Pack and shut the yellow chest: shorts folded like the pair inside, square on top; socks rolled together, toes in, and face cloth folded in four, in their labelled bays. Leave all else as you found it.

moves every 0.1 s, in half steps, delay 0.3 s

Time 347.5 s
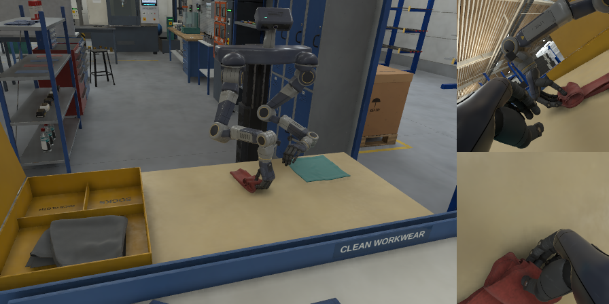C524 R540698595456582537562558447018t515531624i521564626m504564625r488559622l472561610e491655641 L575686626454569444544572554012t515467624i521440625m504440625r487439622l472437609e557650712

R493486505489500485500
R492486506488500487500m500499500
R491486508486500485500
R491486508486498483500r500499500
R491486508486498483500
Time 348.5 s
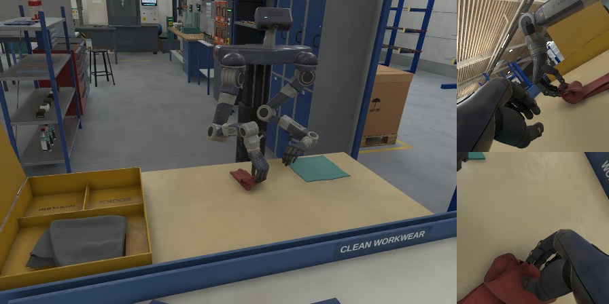C524 R536691597482597516575524438016t515531624i521562626m504562625r488557622l472559610e490664667 L575686626454569444544572554012t515467624i521440625m504440625r487439622l472437609e557650712

R488486516483500480500m500499500
R487488518483500480500
R486490519483502480500t500493500i500507500m500507500r500510500l500509500
R487490518485502481500
R491494511491500489500i500506500l501507500
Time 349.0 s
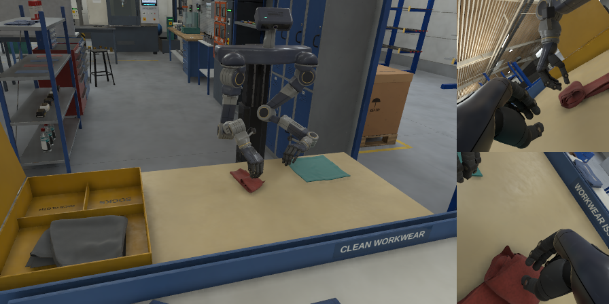C524 R533688600502600499577498436015t515532624i521562626m504562625r488557622l473558610e505667686 L575686626454569444544572554012t515467624i521440625m504440625r487439622l472437609e557650712

Rr500505500l500506500
hold
R502500501500500500500
Rr500501500
hold
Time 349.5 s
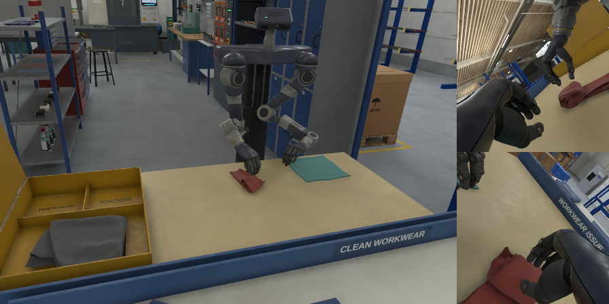C524 R531687602512599490576484437029t515525624i521569626m504569625r488568622l473570610e514666692 L575686626454569444544572554012t515467624i521440625m504440625r487439622l472437609e557650712

R502498501t500498500i500502500m500503500r500503500l500503500
R504498498502500504500
R507500495505500507500t500495500i500504500m500504500r500504500l500504500
R507500495506500508500
R510498495506500508500t500495500i500505500m500504500r500504500l500504500
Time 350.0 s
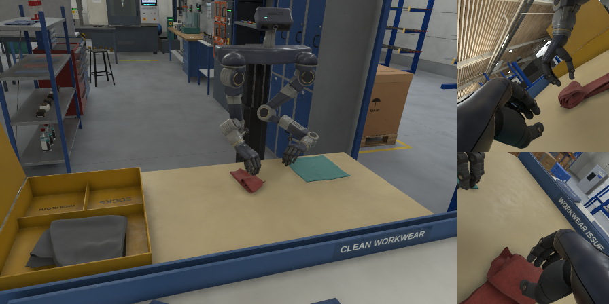C524 R532687602512599490576484436031t515524624i521570626m504570625r488571622l473573610e513666691 L575686626454569444544572554012t515467624i521440625m504440625r487439622l472437609e557650712

R510498495508500509500
R510500495511500512500t500495500i500505500m500505500r500505500l500505499
R511500494511500512500i500503500
R511500491511500515500t500495500i500504500m500505500r500505500l500505500
R512500492511500515500
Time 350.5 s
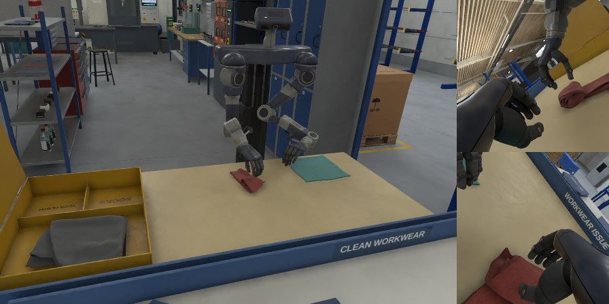C524 R533687600503600497577495436043t515518624i521576626m504576625r488576622l473578610e503667684 L575686626454569444544572554012t515467624i521440625m504440625r487439622l472437609e557650712

R512502492511500515500t500495500i500505500m500504500r500504500l500503500
R512504492514500515500t500497500m500503500r500503500l500503500
R514508493514500517500t500495500i500505500m500505500r500505500l501502500
R514514493515500519500t500497500
R511518494515500519500t500496500i500503500m500504500r500503500l500504500
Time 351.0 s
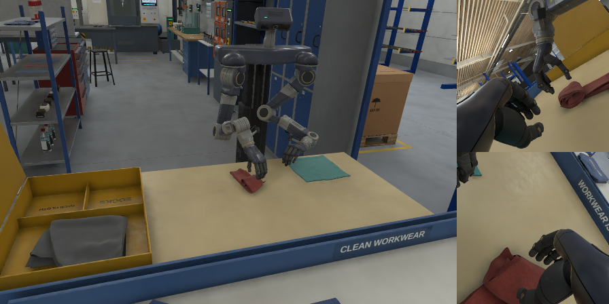C524 R536688598489599509576514436057t515511624i521583626m504582625r487583622l472585609e491665669 L575686626454569444544572554012t515467624i521440625m504440625r487439622l472437609e557650712

R508520494514500517500m500502500r500502500
R505524497514500517500
R503526500512500516500
R500522503511500515500t500502500r500498500l500497500
R499512504509500511500t500507500i500498500m500498500
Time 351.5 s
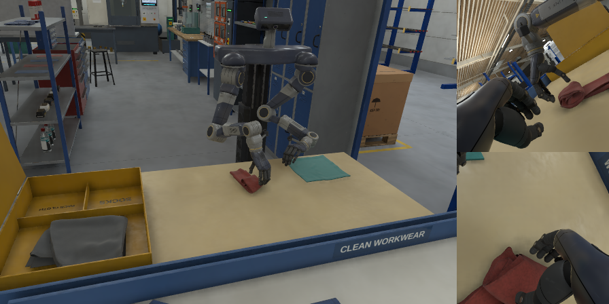C524 R538692596473593523572536440066t515506624i521587626m504588625r487588622l473590609e487660653 L575686626454569444544572554012t515467624i521440625m504440625r487439622l472437609e557650712

R499506504506500508500t500505500i500496500m500495500r500495500l500496500
R499502504505500507500
R498500506503500505500t500503500i500499500m500499500r500495500l500496500
R496500505505500504500t500501500i500499500m500498500r500498500l500498500
R497500503505500504500t500504500i500496500m500495500r500496500l500496500
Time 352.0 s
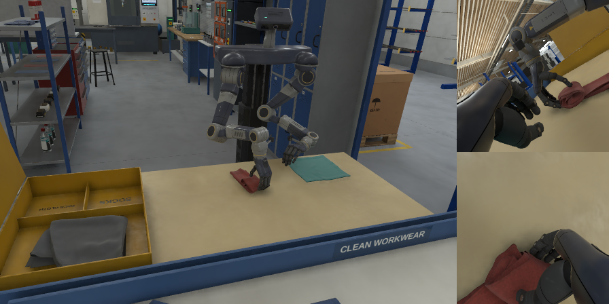C524 R538697596462587531567549444059t515511624i521584626m504584625r487584622l473586609e488658648 L575686626454569444544572554012t515467624i521440625m504440625r487439622l472437609e557650712

R499502504503500505500i500495500
R499502504503500505500t500504500i500495500m500495500r500495500l500495500
Rt500504500i500495500m500496500
R499500504503500503500t500504500i500497500m500499500r500495500l500495500
R499502504503500503500t501510499i500495499m500497499r500495500l500496500
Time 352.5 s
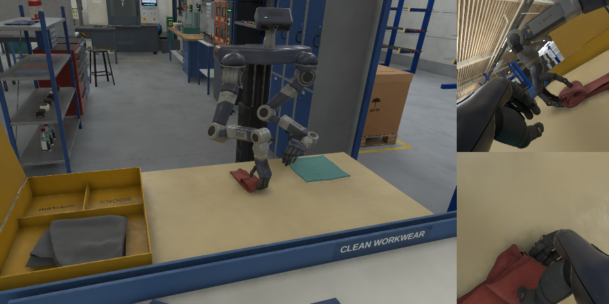C524 R537697597458584535564554446049t515515624i521580626m504579625r487579622l473580609e489657646 L575686626454569444544572554012t515467624i521440625m504440625r487439622l472437609e557650712

R497502503t501515498i500492499m500495499r500495500l500496500
R497502503500500503500i500492499m500495499r500496500l500496500
R499502504t500509498i500493499m500495500r500496500l500496500
R499502504t500506499i500494499m500495500r500495500l500495500
R499502504t500505499m500495500r500495500l500495500
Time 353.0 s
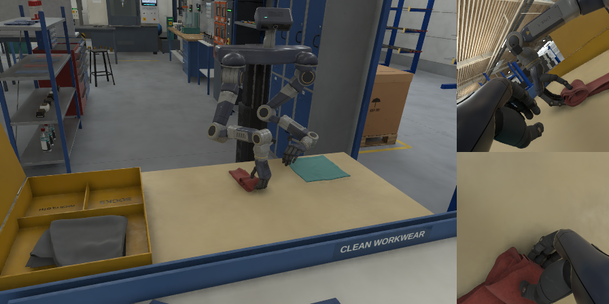C524 R536697598456582537563557447028t516528623i521571625m504573625r488571622l473573609e489656645 L575686626454569444544572554012t515467624i521440625m504440625r487439622l472437609e557650712

Rt500505499i500496500m500495500r500496500l500496500
Rr500496500l500496500
Rt500504499i499496499m500497499r500496500l500497500
Rt500505499i499496499m500497499l500497500
Ri500496499r500498500l500498500
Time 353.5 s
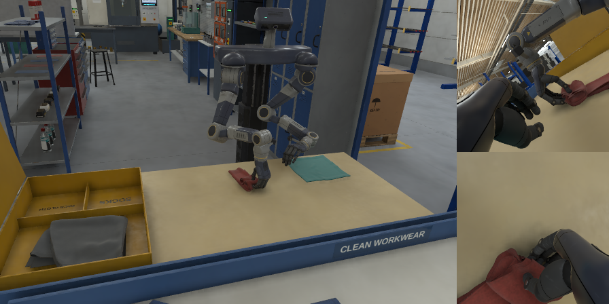C524 R536698598456582537563558447013t516536622i521564624m504565625r488565622l473566609e489657646 L575686626454569444544572554012t515467624i521440625m504440625r487439622l472437609e557650712

Rt501505499m500498500r500498500l500498500
Rt501505499i500496499m500498500
Rl500499500
Rt501506498i500495499m500497499r500498500l500499500
Rl500499500
Rm500497500l500499500
Ri499495499l500499500
Rt501507498r500499499
Ri500494499r500498499l500499500
Rm500497499l500499500
Rt501508498r500498500l500499500
Ri499494498l500499500
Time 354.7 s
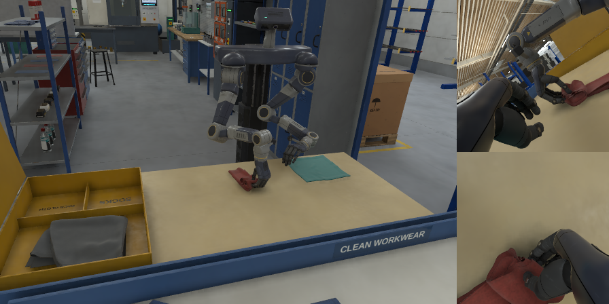C524 R536698598456582537563558447008t516537623i521561625m504560625r487558622l472559609e489657646 L575686626454569444544572554012t515467624i521440625m504440625r487439622l472437609e557650712

R500498503498500499500m500497499r500498500l500499500
R496492505495500493500t501509497i499493498l500499500
R495488506491500489500i500493498l500499500e485508524
R493486505488500487500m500497499
R493486508488500484500
R492486509486500483500
R492484509486500483500
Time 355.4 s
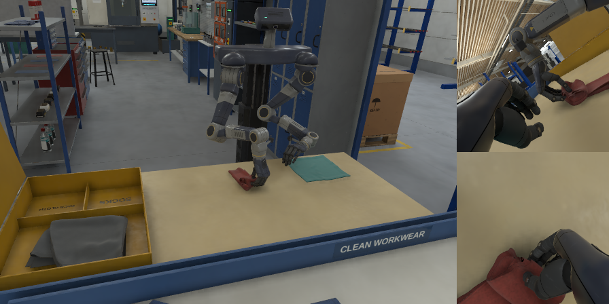C524 R535696598462587532566550444008t516537623i521560625m504560625r487557622l472558609e487659651 L575686626454569444544572554012t515467624i521440625m504440625r487439622l472437609e557650712

R491484508485500481500
R488486511483500480500
R488486514483500480500
R488486514483500480500
R487486512481500479500
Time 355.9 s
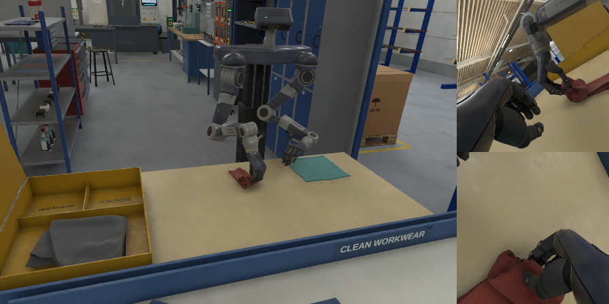C524 R533693600479596518574528438008t516538623i521561625m504560625r487557622l472558609e489664667 L575686626454569444544572554012t515467624i521440625m504440625r487439622l472437609e557650712

R485486514481500479500
R484484515481500476500
R484486518481498476500
R484490518480498477500
R481492518480498477500
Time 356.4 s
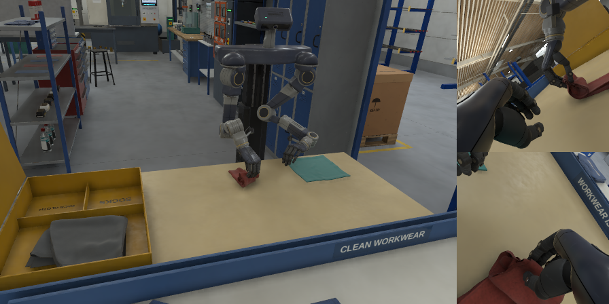C524 R530689603500600501577501436008t516538623i521561625m504560625r487557622l472558609e507667687 L575686626454569444544572554012t515467624i521440625m504440625r487439622l472437609e557650712

R481494518480498477500
R481498518481498479500
R481502518483498477500
R483502520483498477500
R483502520481500479500r500499500e531490492
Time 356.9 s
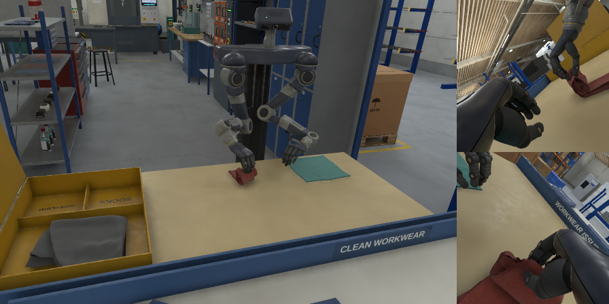C524 R526687606522596482574472439007t516538623i521561625m504560625r487557622l472558609e526663695 L575686626454569444544572554012t515467624i521440625m504440625r487439622l472437609e557650712

R484504518481500479500e525494490
R484504518483498480500e511498488
R484504518486498480500e501500490
R483504517486500480500e493502496
R483506517486500483500e489504501
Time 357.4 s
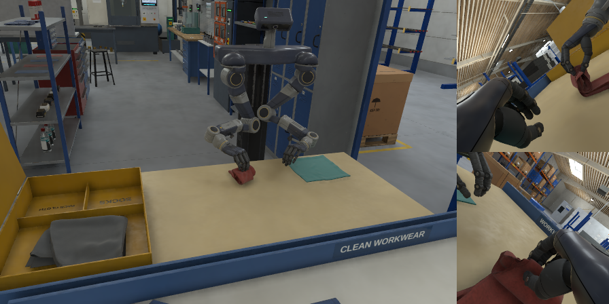C524 R522688611541585467567447447007t516538622i521561625m504560625r487556622l472558609e533661693 L575686626454569444544572554012t515467624i521440625m504440625r487439622l472437609e557650712

R486508517488498484500
R486510517489498485500
R487510515489500485500
R491508513491500489500
R496504507
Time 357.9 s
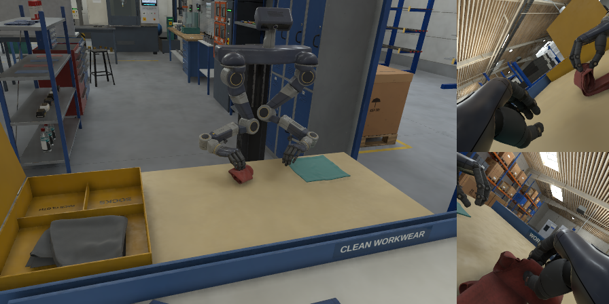C524 R518689614555572457557431455007t516538622i521561625m504560625r487556622l472558609e530662692 L575686626454569444544572554012t515467624i521440625m504440625r487439622l472437609e557650712

R499500504498500499500
hold
hold
R498502506502500501500
R496504510502502501500
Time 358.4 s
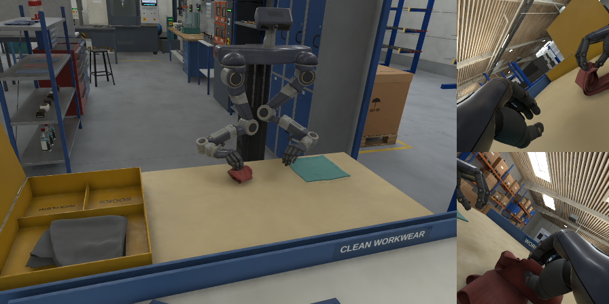C524 R517690616558567454553426458007t516538622i521561625m504560625r487556622l472558609e530662691 L575686626454569444544572554012t515467624i521440625m504440625r487439622l472437609e557650712

R495504515502502501500e502498510
R495506515502502501500e498498511
R495506515502502501500e499498510
R494506513502502501500e502498507
R494506513502502501500e503500505
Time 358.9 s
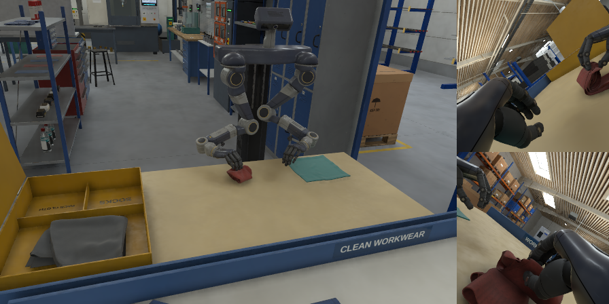C524 R516692618557568454553427457007t516538622i521561625m504560625r487556622l472558609e530662692 L575686626454569444544572554012t515467624i521440625m504440625r487439622l472437609e557650712

R497504513502502504500
R498500509508502509500t500505499i500495499m500498500r500501500l500501500
R499496504512502516500t499498501i500499500m500501500r500504500l500505500
R500496503515500519500t499493502i500502500m500503500r500507499l500507500
R500496503517500520500t499492501i500504500m500504500r500507499l500507500
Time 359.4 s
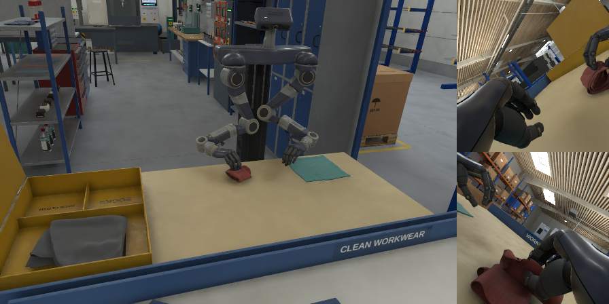C524 R514693621553572455555431453008t516538623i521561625m504560625r487557622l472558609e531661694 L575686626454569444544572554012t515467624i521440625m504440625r487439622l472437609e557650712

R499494504517502520500t500493501
R499494504515502519500t500495500i500503500m500503500r500503500l500504500
R499496504515500519500t500498500
R499496504515500519500
hold
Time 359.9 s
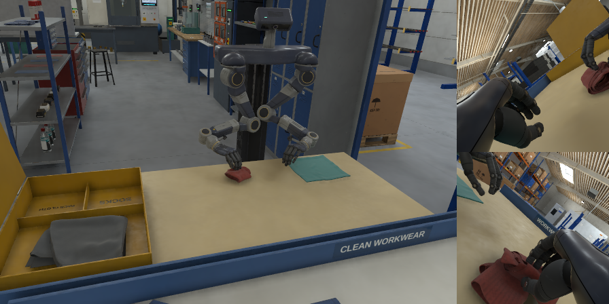C524 R513693622538587468565450443022t515528625i521565625m504565625r487565621l472567609e533660697 L575686626454569444544572554012t515467624i521440625m504440625r487439622l472437609e557650712

R500498503503500503500e490500515
Re480500523
Re480500523
Re482500521
R500498503503500505500t500499500i500502500m500502500r500503500l500502500e482500521
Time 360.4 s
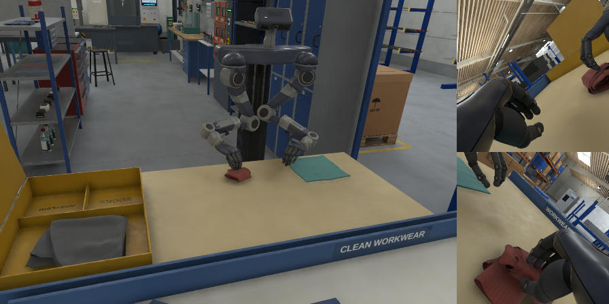C524 R513693623530592475569460440024t515527624i521566625m504566625r487566621l472568609e531659701 L575686626454569444544572554012t515467624i521440625m504440625r487439622l472437609e557650712

R498498506509502514500e484500518
R496498507514502517500t500496500i500504500m500504500r500504500l500504500
R495498509515502519500
R492498509515502519500t500495500i500504500m500504500r500504500l500504500
R492498512515500516500
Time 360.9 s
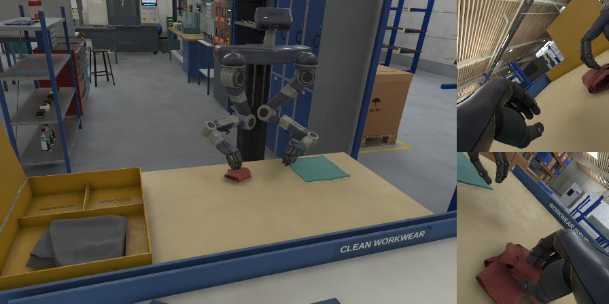C524 R512693624523595480571470437028t515526624i521568625m504568625r487569621l472571609e526659706 L575686626454569444544572554012t515467624i521440625m504440625r487439622l472437609e557650712

R492498512515500516500t500496500i500504500m500504500r500504500l500504500
R492498512515502519500
R494498513515502519500t500496500i500504500m500504500r500504500l500504500
R494500513515502519500
R492500512518502519500t500497500i500503500m500503500r500503500l500503500
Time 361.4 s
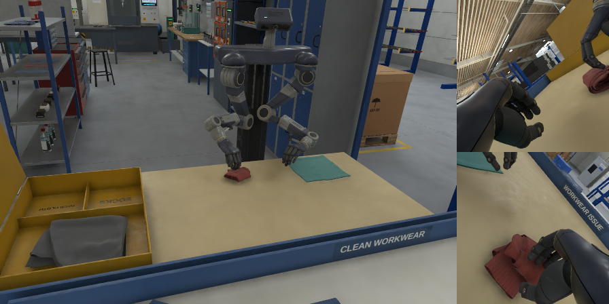C524 R509693627506600495574492433040t515520624i521574625m504574625r487575621l472577609e524660707 L575686626454569444544572554012t515467624i521440625m504440625r487439622l472437609e557650712

R494498510518502519500
R496498507514500515500
hold
hold
hold
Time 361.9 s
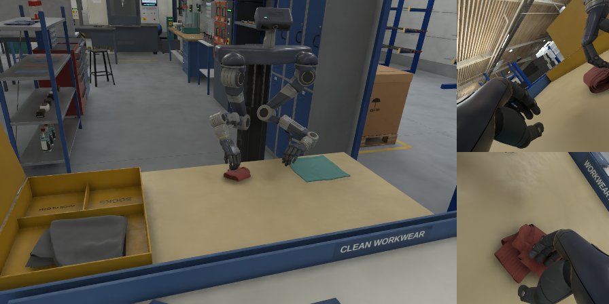C524 R507693630489599511572515432047t515516624i521578625m504578625r487578621l472580609e519661706 L575686626454569444544572554012t515467624i521440625m504440625r487439622l472437609e557650712

R500498503
R500486503t500498500i500501500m500501500r500502500l500502500
R502472501497500500500t500496500i500503500m500503500r500504500l500504500
R504466498i500503500
R508468497498500499500t501497500i500503500m500503500l500502500
R511474494t501497500i500503500m500503500r501503500l500502500
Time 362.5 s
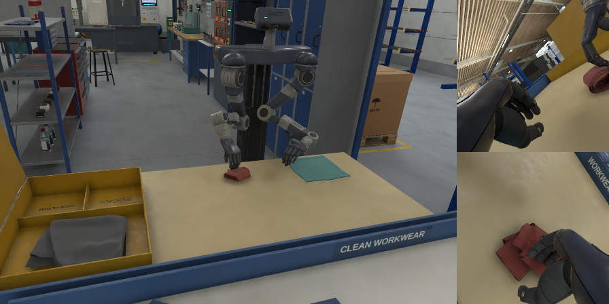C524 R507690630489599510572515432050t514514624i521579625m504579625r487580621l472583609e519662705 L575686626454569444544572554012t515467624i521440625m504440625r487439622l472437609e557650712

R514480491498500499500t500497500i500503500m500503500l500503500
R519484487t500496500i500504500m500504500r500504500l501503500
R523486483r500503500l501503500
R524488481t500497500i500503500m500503500r500503500l501500500
R524490478t500497500i500503500m500503500r500503500l500501500
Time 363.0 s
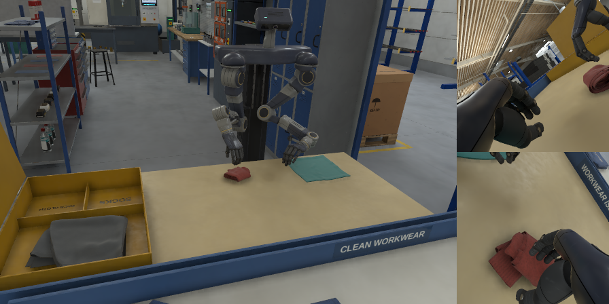C524 R510683627490599509572514432060t515509624i521584626m504584625r488585621l472587609e515663701 L575686626454569444544572554012t515467624i521440625m504440625r487439622l472437609e557650712

R525492477
R525494477t500497500i500503500m500503500r500502500l500502500
R527496478l500502499
R526496480r500501500
R516496488
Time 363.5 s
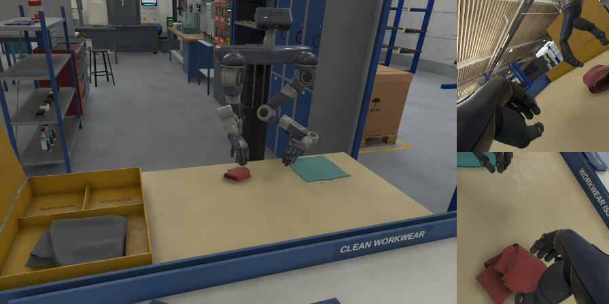C524 R517681621489599509572514432068t515505625i521589626m503589625r488589621l473590609e510666695 L575686626454569444544572554012t515467624i521440625m504440625r487439622l472437609e557650712

hold
Rl499504499
hold
hold
hold
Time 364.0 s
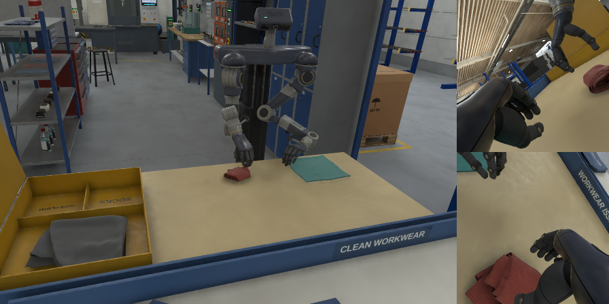C524 R520680618489599509572514432071t515504625i521590626m503590625r488590621l473589609e508666692 L575686626454569444544572554012t515467624i521440625m504440625r487439622l472437609e557650712

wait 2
Re489500501
hold
R510500506497500497500
R522502511495502493500
R532502518494502492500e496490541
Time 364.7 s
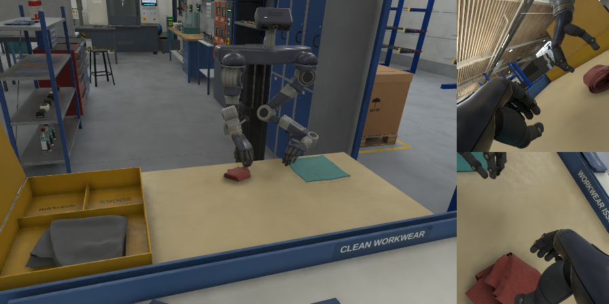C524 R520680618490599509572514432071t515504625i521590626m503590625r488590621l472592608e506666692 L575686626454569444544572554012t515467624i521440625m504440625r487439622l472437609e557650712

R535504520491502492500e496486550
R535506520488500489500
R533508520489500488500
R528510519488502487500
R522512517488502487500
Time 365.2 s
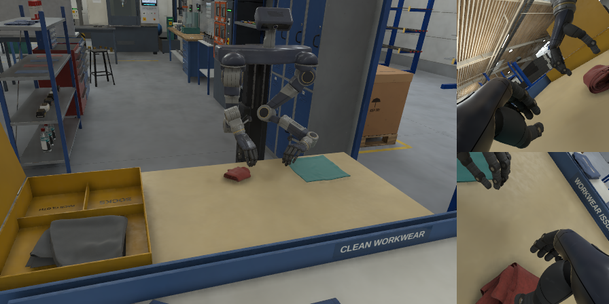C524 R528681621496600503572505431071t515504625i521590626m503590625r488590621l472592608e507663704 L575686626454569444544572554012t515467624i521440625m504440625r487439622l472437609e557650712

R518514516488500487500
R511518515488502487500
R507522514488502487500
R505524512488502487500e496470544
R502524510488502489500e488476535
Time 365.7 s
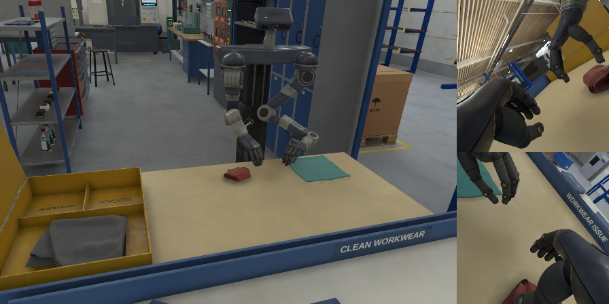C524 R535685624508599492571488431071t515504625i521590626m503590625r488590621l472592608e509656720 L575686626454569444544572554012t515467624i521440625m504440625r487439622l472437609e557650712

R499522507489500491500
R495520503489500491500
R494518500491500492500
R494512500494500495500
hold
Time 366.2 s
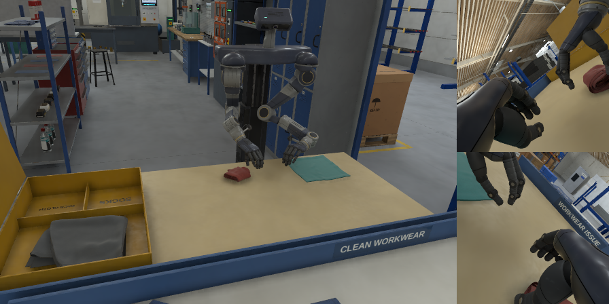C524 R536691626519596481568473432071t515504625i521590626m503590625r488590621l472592608e508650728 L575686626454569444544572554012t515467624i521440625m504440625r487439622l472437609e557650712

hold
R498500499
R495500496
R494500495
R492498493
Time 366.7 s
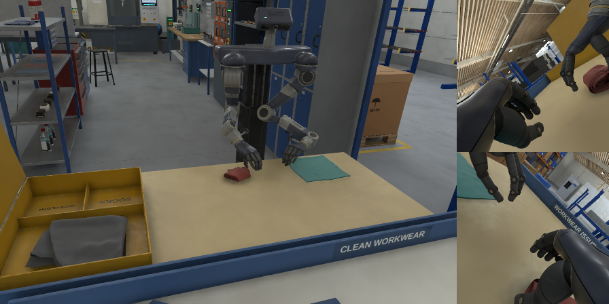C524 R535693626522595478567469433071t515504625i521590626m503590625r488590621l472592608e508650729 L575686626454569444544572554012t515467624i521440625m504440625r487439622l472437609e557650712

R491498492
R491498492
R491500492
R491500492503500500500
R491500492
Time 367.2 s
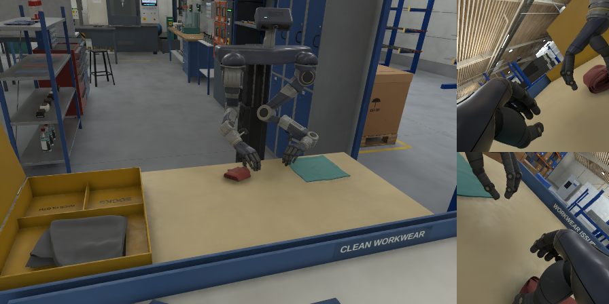C524 R532693624522595478567469433071t515504625i521590626m503590625r488590621l472592608e508652726 L575686626454569444544572554012t515467624i521440625m504440625r487439622l472437609e557650712

R491500492
R491500492
R491498492
R492498493
R495500496
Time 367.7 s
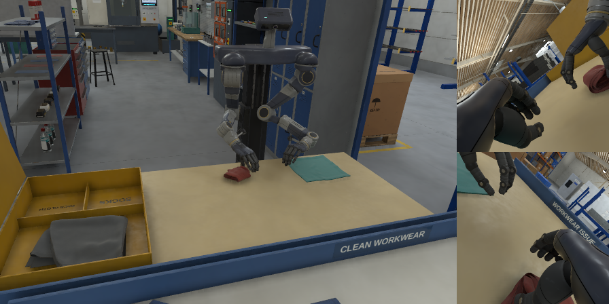C524 R530694621522595479567469432071t515504625i521590626m503590625r488590621l472592608e508654723 L575686626454569444544572554012t515467624i521440625m504440625r487439622l472437609e557650712

R498500499
R499498502
hold
hold
R509494511499502502500
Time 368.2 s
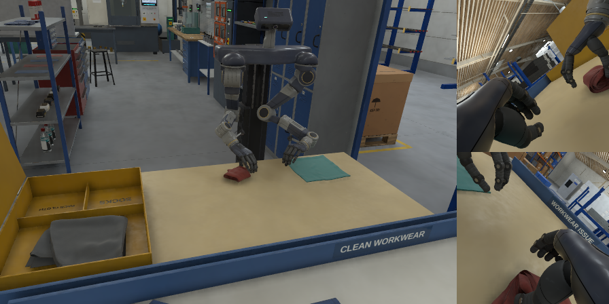C524 R528693620522595479567470432071t515504625i521590626m503590625r488590621l472592608e508655722 L575686626454569444544572554012t515467624i521440625m504440625r487439622l472437609e557650712

R517488517
R518480516500502503500
R516468509503502505500
R513458506506504505500
R510450504506504505500
R507448504506506505500
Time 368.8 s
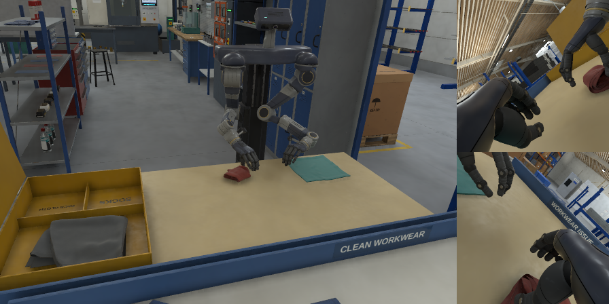C524 R531690622520596479567471431071t515504625i521590626m503590625r488590621l472592608e508653725 L575686626454569444544572554012t515467624i521440625m504440625r487439622l472437609e557650712

R507448501505508504500
R507448498505508504500
R505450497505508504500
R505454497503508503500
R504458495503506503500
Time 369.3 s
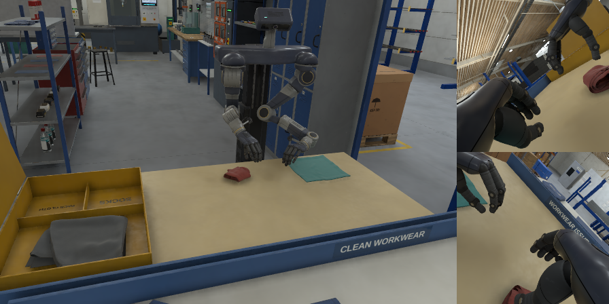C524 R534677623514597483564478426071t515504625i521590626m503590625r488590621l472592608e507655721 L575686626454569444544572554012t515467624i521440625m504440625r487439622l472437609e557650712

R504464495503504503500
R504470495503504503500
R503482497
R502492501500502500500
R500498503
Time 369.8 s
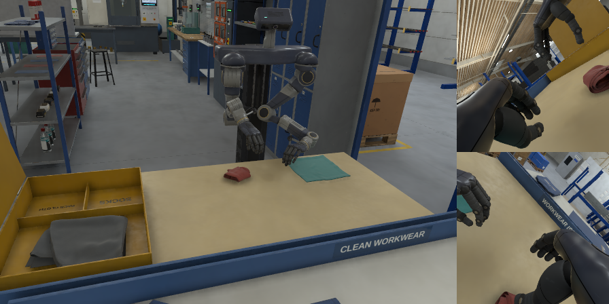C524 R535665621510598485560482422071t515504625i521590626m503590625r488590621l472592608e506661711 L575686626454569444544572554012t515467624i521440625m504440625r487439622l472437609e557650712

hold
hold
hold
hold
R500500500
